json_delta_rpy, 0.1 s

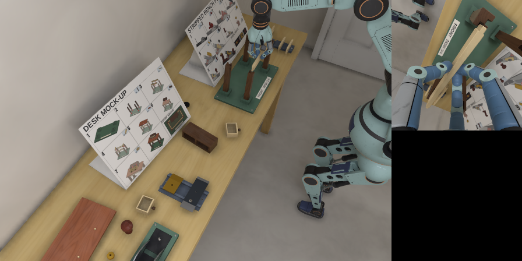R 507 126 208, -8 -7 -99, 100 0 -8, 6, tips 0 -17 147, 5 5 145, -7 5 145. Base. Camera 224 1213 1167, 28 -53 -80, -88 -47 1

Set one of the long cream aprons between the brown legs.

{"arm": {"position": {"x": 0.0, "y": 0.9, "z": -1.7}, "grip": 0.00}}
